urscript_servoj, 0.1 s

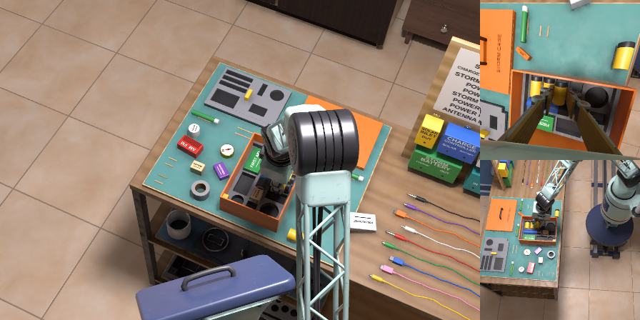R joints -17 31 118 -18 21 137, 724 172 869, 20 -6 -98, -95 23 -21, 32. Torso joints 20. Base. Camera -346 174 2612, 54 6 -84, 18 -98 4
servoj([-0.2975, 0.5431, 2.0622, -0.3195, 0.3728, 2.3997])
rq_move(209)
set_torso([0.020])
set_base([0.000, 0.000, 0.0000])

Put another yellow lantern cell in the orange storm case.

servoj([-0.2977, 0.5473, 2.0633, -0.3238, 0.3686, 2.4049])
rq_move(220)
set_base([0.000, 0.000, -0.0001])
